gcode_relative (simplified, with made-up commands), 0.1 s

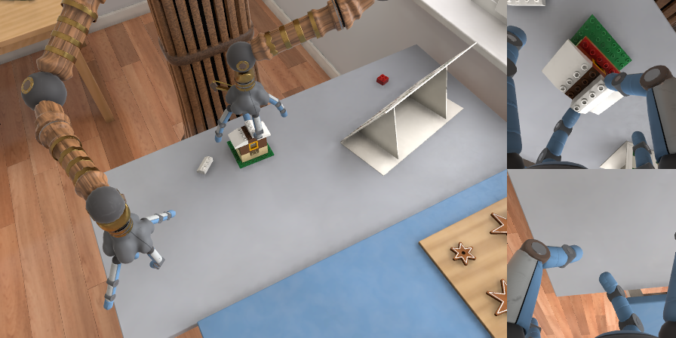R 718 -508 124, 0 0 -100, 79 61 0, 41, tips 0 -31 179, 144 0 159, 0 30 178, -146 0 158. L 435 -53 132, 0 0 -100, -100 4 0, 57, tips 0 38 178, 116 0 177, 0 -39 178, -115 0 177. Base. Camera 1342 -357 1197, -56 18 -81, 42 90 -9

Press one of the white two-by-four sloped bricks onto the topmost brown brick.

T2 G91 G1 X0.0 Y0.0 Z-1.8 A0.0 B0.0 C0.0 S41.9
